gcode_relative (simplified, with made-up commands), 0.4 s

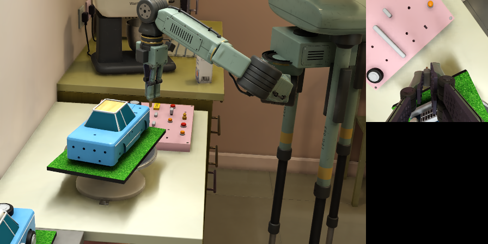R 657 22 1051, -1 -1 -100, -46 89 0, 9. Base. Camera 1088 1668 1662, -29 -88 -38, -96 29 5

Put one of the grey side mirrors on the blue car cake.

G91 G1 X36.8 Y22.4 Z32.5 A0.2 B-0.2 C-16.6 S0.0
